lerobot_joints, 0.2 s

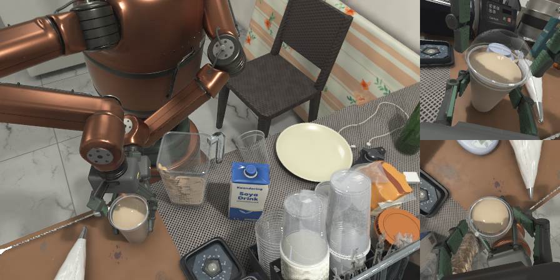R joints 115 129 -124 142 88 -77 94, 325 -500 131, 0 0 -100, -87 -49 0, 107. L joints 85 -23 -109 75 -4 -60 -70, 329 -506 62, 53 -76 -38, -82 -57 0, 77. Torso joints 328. Camera 710 -765 894, -32 56 -76, 87 50 0
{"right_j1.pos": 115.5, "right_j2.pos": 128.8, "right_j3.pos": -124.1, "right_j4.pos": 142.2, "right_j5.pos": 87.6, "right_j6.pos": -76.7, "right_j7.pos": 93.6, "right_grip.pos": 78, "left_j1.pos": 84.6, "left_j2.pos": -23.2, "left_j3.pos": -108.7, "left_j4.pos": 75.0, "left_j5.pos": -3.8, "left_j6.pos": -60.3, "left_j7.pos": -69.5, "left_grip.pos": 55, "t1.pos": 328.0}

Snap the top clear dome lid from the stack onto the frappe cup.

{"right_j1.pos": 115.6, "right_j2.pos": 128.8, "right_j3.pos": -123.9, "right_j4.pos": 142.1, "right_j5.pos": 87.9, "right_j6.pos": -76.9, "right_j7.pos": 93.4, "right_grip.pos": 83, "left_j1.pos": 84.5, "left_j2.pos": -23.2, "left_j3.pos": -108.7, "left_j4.pos": 74.9, "left_j5.pos": -3.8, "left_j6.pos": -60.2, "left_j7.pos": -69.5, "left_grip.pos": 54, "t1.pos": 328.0}
